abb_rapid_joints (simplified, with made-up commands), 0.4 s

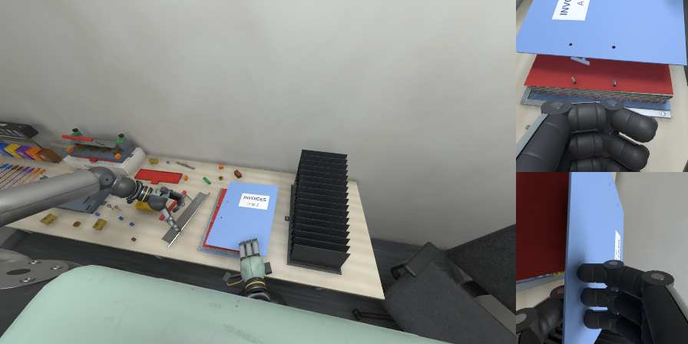R joints -17 13 -74 108 57 -9 -15, 333 85 142, 89 32 -33, 26 23 94, 0, tips 0 -23 144, 23 -11 130, 0 -11 128, -23 -11 126. L joints 29 81 -61 92 -42 38 102, 419 365 153, 15 -76 -64, -99 -8 -14, 55, tips 0 94 133, 23 22 98, 0 22 98, -23 22 98. Torso joints 855. Base. Head 10 50. Camera 128 17 798, 63 11 -77, 17 -98 0
T_ROB_R: MoveAbsJ [-16.5,13.4,-74.2,108.2,56.5,-9.2,-15.4], v10, fine, tool0;
T_ROB_R: g_MoveTo 0.0;
T_ROB_R: Set_thumb [0.0,-23.5,143.8];
T_ROB_R: Set_index [23.0,-10.7,129.7];
T_ROB_R: Set_middle [0.0,-10.9,128.3];
T_ROB_R: Set_ring [-23.0,-11.1,125.8];
T_ROB_L: MoveAbsJ [28.8,80.8,-60.7,92.4,-41.5,38.4,102.1], v10, fine, tool0;
T_ROB_L: g_MoveTo 54.8;
T_ROB_L: Set_thumb [0.0,94.2,133.1];
T_ROB_L: Set_index [23.0,21.6,97.5];
T_ROB_L: Set_middle [0.0,21.7,97.8];
T_ROB_L: Set_ring [-23.0,21.7,97.8];
Set_torso [855.1];
Set_base [0.0,0.0,0.0];
Set_head [10.1,50.0];

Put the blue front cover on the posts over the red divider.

T_ROB_R: MoveAbsJ [-16.5,13.3,-74.1,107.0,56.3,-8.4,-14.5], v20, fine, tool0;
T_ROB_R: Set_thumb [0.0,7.7,127.6];
T_ROB_R: Set_index [23.0,-18.0,124.0];
T_ROB_R: Set_middle [0.0,-18.6,122.4];
T_ROB_R: Set_ring [-23.0,-19.1,119.0];
T_ROB_L: g_MoveTo 54.4;
T_ROB_L: Set_index [23.0,21.6,98.1];
T_ROB_L: Set_middle [0.0,21.7,98.3];
T_ROB_L: Set_ring [-23.0,21.7,98.3];
